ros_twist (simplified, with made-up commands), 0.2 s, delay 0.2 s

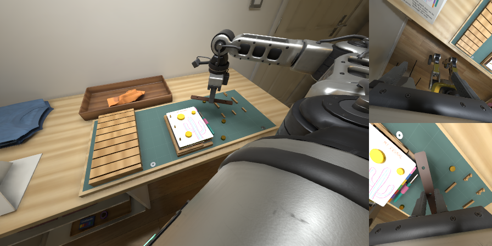R 351 -432 107, 1 0 -100, 57 -82 1, 21. L 298 248 364, 0 0 -100, 0 -100 0, 110. Base. Head -41 48. Camera 99 -52 428, 51 -45 -74, -66 -75 0

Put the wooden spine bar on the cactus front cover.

right_twist: {linear: {x: 0.008, y: 0.263, z: 0.003}, angular: {x: -0.02, y: 0.00, z: -1.25}}
right_gripper: {position: 0.000}
left_twist: {linear: {x: 0.000, y: 0.000, z: 0.000}, angular: {x: 0.00, y: 0.00, z: 0.00}}
left_gripper: {position: 0.110}
cmd_vel: {linear: {x: 0.000, y: 0.000}, angular: {z: 0.00}}
head: {pan: 0.00, tilt: 0.00}
